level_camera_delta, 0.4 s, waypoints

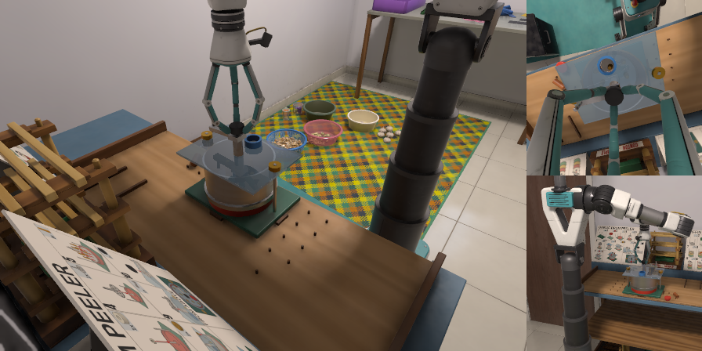R -64 347 638, 0 100 0, 4 0 -100, 29, tips 0 -21 198, 19 10 199, -18 10 198. Base. Camera 567, -1 60 80, 100 2 0

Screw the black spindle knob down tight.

R500498499500630500485t500516495i477488491m521488492 B500500500
